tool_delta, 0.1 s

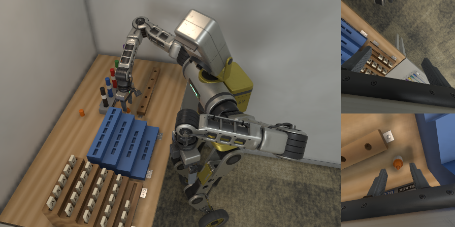R -224 1086 1034, 0 100 0, -36 0 -93, 50. L 44 798 496, 0 100 0, 34 0 -94, 110. Base. Camera 1159, 0 74 67, 100 0 0

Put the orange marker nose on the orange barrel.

R500500504500500500500 L500500500 B500500500
